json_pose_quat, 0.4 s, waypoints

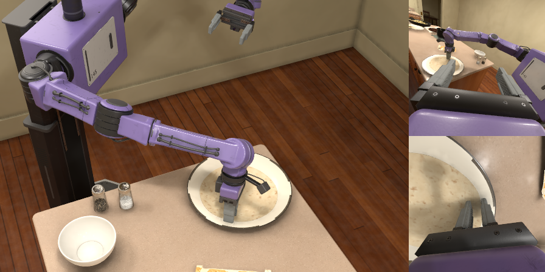R 683 -314 26, 2 -18 -98, 6 -98 18, 22. L 491 163 283, -3 -100 -7, -99 2 12, 94. Camera 1001 -1314 1311, -27 68 -69, 93 37 0
{"right": {"position": [0.683, -0.314, 0.026], "rotation": [0.089, 0.996, 0.031, 0.006], "gripper": 0.022}, "left": {"position": [0.491, 0.163, 0.283], "rotation": [0.517, 0.539, -0.494, 0.444], "gripper": 0.094}}

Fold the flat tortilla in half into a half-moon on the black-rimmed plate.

{"right": {"position": [0.684, -0.312, 0.024], "rotation": [0.087, 0.996, 0.036, 0.003], "gripper": 0.016}, "left": {"position": [0.491, 0.163, 0.282]}}
